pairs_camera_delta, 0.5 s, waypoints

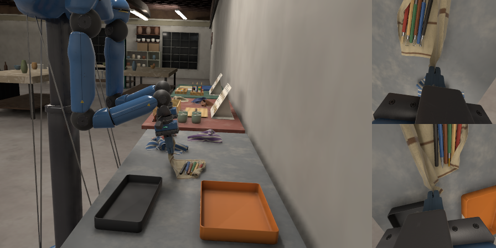R -65 111 1363, 16 97 21, 99 -14 -8, 1. L -76 45 1579, 16 96 21, -99 14 9, 2. Base. Camera 1342, 4 -97 -22

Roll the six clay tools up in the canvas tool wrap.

R: position x=-16 y=-3 z=-1 rotation rx=-0.1 ry=+0.2 rz=-0.8 grip=-1 | L: position x=-18 y=-2 z=+0 rotation rx=+0.0 ry=+0.1 rz=-0.7 grip=-2 | base forward=+0 left=+0 turn_left=+0.0
